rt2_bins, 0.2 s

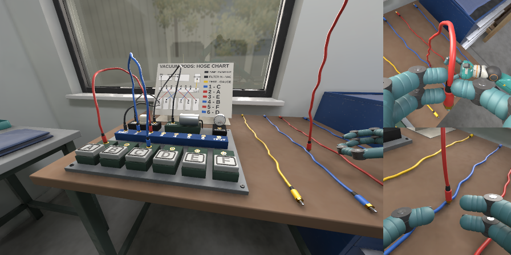R 512 -417 70, 84 36 -41, 47 -87 18, 25, tips 0 -22 129, 12 20 131, -12 21 131. L 491 -234 458, 24 -67 -70, -81 -54 24, 2, tips 0 12 129, 12 -7 132, -12 -8 130. Base. Head 0 23. Camera 201 0 250, 92 0 -39, 0 -100 0

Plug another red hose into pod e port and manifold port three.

0 134 130 124 126 127 129 203 128 128 128 128 128 128 128 128 128 128 128 128 128 128 128 255 128 128 128 128 128 128 128 128 128 128 128 128 128 128
